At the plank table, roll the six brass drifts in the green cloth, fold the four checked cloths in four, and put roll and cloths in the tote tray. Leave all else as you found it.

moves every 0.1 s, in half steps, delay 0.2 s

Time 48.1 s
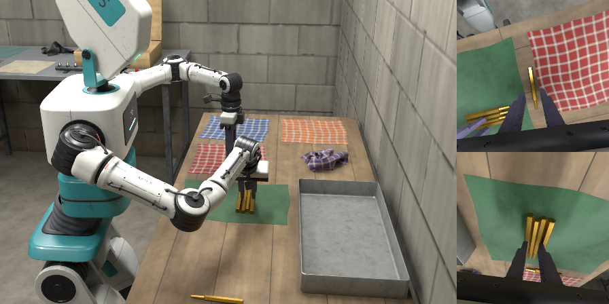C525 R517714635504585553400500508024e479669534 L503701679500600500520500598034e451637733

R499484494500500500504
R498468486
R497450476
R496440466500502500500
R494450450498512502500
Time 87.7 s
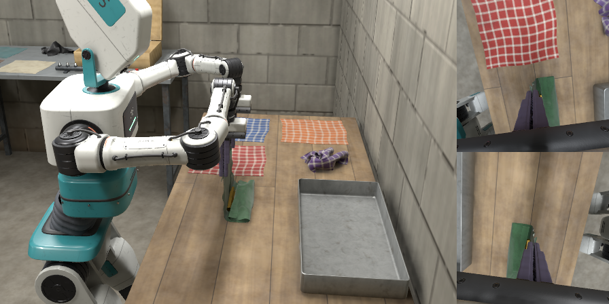C525 R498685613500600500400500510002e486631540 L503685667500600500600500490002e459630726

R518506498500500502500 L516504500500500502500
R522508497 L522508499500500504500
R526508497500500502500 L526508499
R530508497500500504500 L530508499502500502500
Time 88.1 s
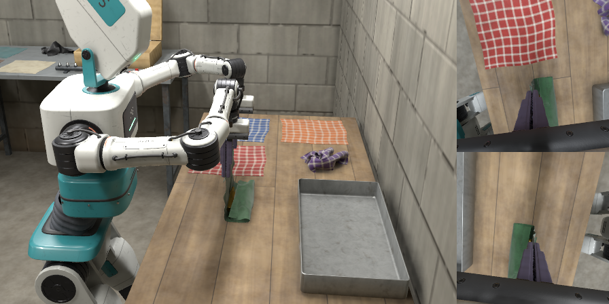C525 R500686613499600500400499509002e486632540 L505686666499600500600501491002e460630726

R534510496498500504500 L534510496502500504500
R538512496498500504500 L538514496500500504500
R540516495500500504500 L540516497500500504500
R540518495500500504500 L540518497500500504500
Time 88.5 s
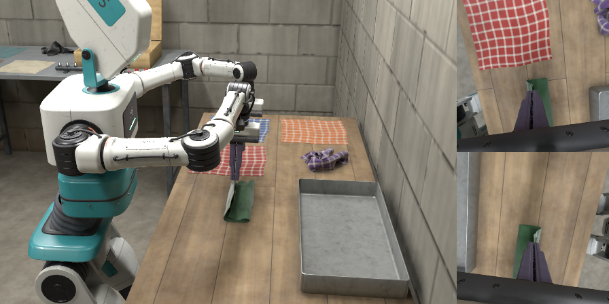C525 R506688613496600500401496509002e486633542 L511688666496600501599504491002e464631721

R540520495500500504500 L538520496501500506500
R538524496501500506500 L538524496500500504500
R536526496501500506500 L536526496500500504500
R534528496500500504500 L534528496500500504500
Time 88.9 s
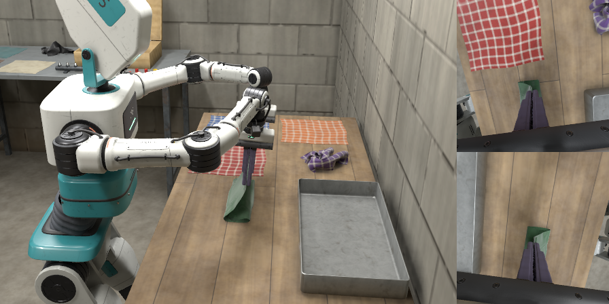C525 R516692611491600501401491509002e486635545 L521692665491600500599509490002e470633715

R532532494500500504500 L532530496502500504500
R530534495500500504500 L530534497502500504500
R528536495500500504500 L528536497500500504500e517508470
R522538495 L522538497500500504500
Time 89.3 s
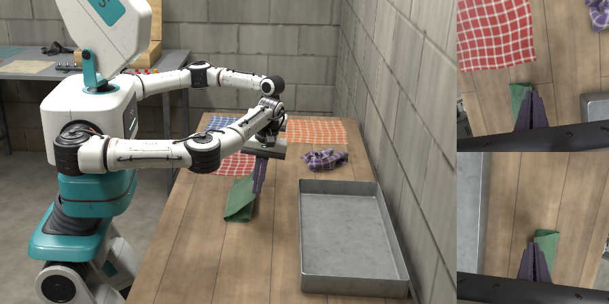C525 R523699610487599501401487509002e486638550 L528699664487599501599513491002e475635708

R518538496500500502500 L518538498
R514536496500500502500 L514538498500500502500
R510534497500500502500 L510534499500500502500
R506532497 L504532500502500502500
